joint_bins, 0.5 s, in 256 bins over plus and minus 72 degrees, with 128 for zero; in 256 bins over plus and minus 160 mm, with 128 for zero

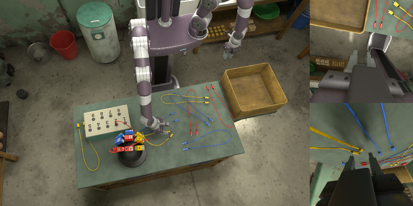R joints 6 76 16 55 49 42 54, 565 -127 64, 9 50 -86, -98 17 0, 44. L joints 51 10 26 133 1 11 -52, 210 371 254, 0 0 -100, -1 -100 0, 26. Torso joints 847. Base. Camera 969 -289 1446, -40 9 -91, 21 98 1

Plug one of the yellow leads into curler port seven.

127 135 125 122 126 129 130 119 128 128 128 128 128 128 128 71 128 128 128 128
